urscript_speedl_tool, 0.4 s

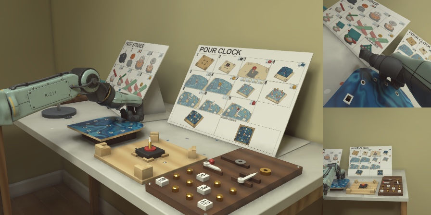R -103 338 1074, 17 96 24, 69 -29 66, 0, tips 108 80 91, 27 50 77, 7 46 126, -13 45 70. Camera 1164, 0 24 97, 100 0 0

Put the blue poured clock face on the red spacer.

speedl(in_tool([0.000, -0.007, -0.003, 0.00, 0.00, 0.00]), a=5)
rq_move(255)
set_thumb([0.000, 0.000, 0.000])
set_index([0.000, 0.000, 0.000])
set_middle([0.000, 0.000, 0.000])
set_ring([0.000, 0.000, 0.000])
